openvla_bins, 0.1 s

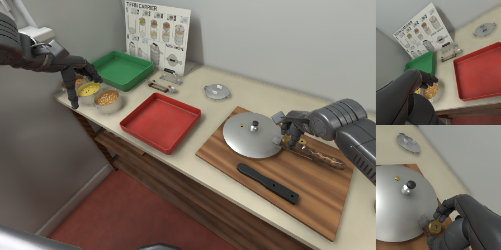R 318 41 595, 7 67 74, 17 -74 65, 35, tips 16 21 124, 23 72 125, 7 71 125, -10 40 66, -22 39 59. L -288 -97 536, 6 67 74, -22 74 -64, 96, tips 15 12 123, 21 -106 124, 4 -106 125, -13 -107 122, -28 -104 102. Base. Camera 1368, -7 -66 -75

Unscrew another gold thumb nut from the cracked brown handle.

128 128 128 129 151 154 95 128 128 128 128 128 128 128 128 128 128 128 128 128 128 128 128 128 128 128 128 128 255 128 128 128 128 128 128 128 128 128 128 128 128 128 128 128 128 128 128
